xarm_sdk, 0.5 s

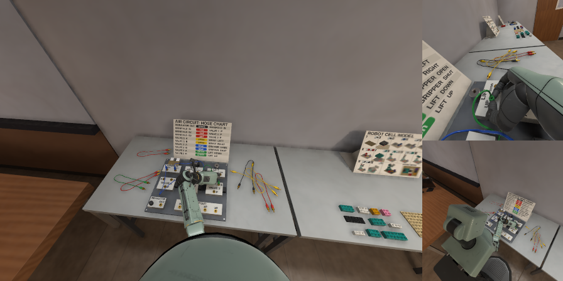R 668 30 48, 68 -4 -73, -15 -99 -8, 0, tips 22 42 129, 24 69 132, 8 54 76, -13 51 68. Base. Head 3 44. Camera 111 3 889, 72 4 -70, 5 -100 0
arm.set_servo_cartesian([667.9, 30.4, 48.3, -173.7, -42.9, -12.8])
arm.set_gripper_position(1)
arm.move_thumb(21.6, 42.3, 128.5)
arm.move_index(24.1, 69.3, 131.7)
arm.move_middle(8.2, 53.8, 76.5)
arm.move_ring(-13.4, 51.3, 67.9)
base.move(0.0, 0.0, 0.0)
head.move(3.0, 44.1)

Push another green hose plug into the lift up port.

arm.set_servo_cartesian([662.5, 32.0, 54.0, -173.5, -42.8, -13.0])
arm.set_gripper_position(94)
arm.move_thumb(22.5, 33.9, 129.3)
arm.move_index(23.1, 78.3, 130.7)
arm.move_middle(7.2, 52.5, 92.8)
arm.move_ring(-13.4, 48.7, 83.0)
